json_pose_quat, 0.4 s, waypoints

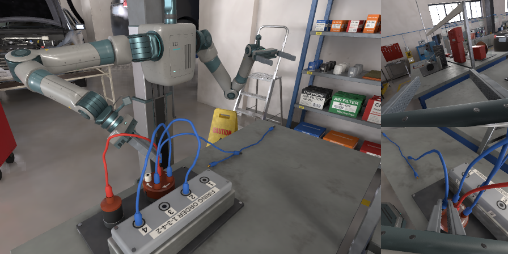R 427 -498 148, 57 43 -70, 61 -80 0, 13. L 553 268 379, 85 -52 -7, -52 -85 -10, 128. Base. Camera 913 -937 573, -55 71 -44, 79 62 1
{"right": {"position": [0.427, -0.498, 0.148], "rotation": [0.123, -0.873, -0.296, -0.368], "gripper": 0.013}, "left": {"position": [0.553, 0.268, 0.379], "rotation": [0.149, 0.694, -0.233, 0.665], "gripper": 0.128}, "base": [0.000, 0.000, 0.000]}

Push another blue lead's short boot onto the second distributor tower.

{"right": {"position": [0.428, -0.499, 0.144], "rotation": [0.122, -0.873, -0.295, -0.368], "gripper": 0.000}, "left": {"position": [0.553, 0.269, 0.379]}}
